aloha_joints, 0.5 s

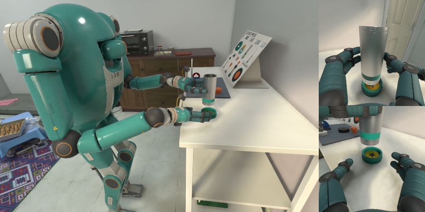R joints 14 15 -18 105 48 -34 49, 498 -34 819, 69 67 -28, 72 -69 11, 90, tips 0 -54 146, 12 53 147, -12 53 147. L joints 16 9 -20 106 30 -17 71, 537 23 907, 84 -54 1, -54 -84 0, 46, tips 0 32 145, 12 -31 146, -12 -31 146. Torso joints 469. Base. Camera 459 -687 1205, -18 86 -47, 98 16 -7
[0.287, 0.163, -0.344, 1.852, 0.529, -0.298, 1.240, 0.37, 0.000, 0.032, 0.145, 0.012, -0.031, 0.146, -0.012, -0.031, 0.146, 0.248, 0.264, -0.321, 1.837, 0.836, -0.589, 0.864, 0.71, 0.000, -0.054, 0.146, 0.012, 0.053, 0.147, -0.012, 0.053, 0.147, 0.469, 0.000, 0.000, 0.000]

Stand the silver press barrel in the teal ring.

[0.308, 0.174, -0.374, 1.766, 0.551, -0.222, 1.228, 0.25, 0.000, -0.002, 0.132, 0.012, -0.002, 0.135, -0.012, -0.002, 0.135, 0.258, 0.254, -0.325, 1.817, 0.828, -0.583, 0.861, 0.72, 0.000, -0.055, 0.146, 0.012, 0.053, 0.147, -0.012, 0.053, 0.147, 0.470, 0.000, 0.000, 0.000]
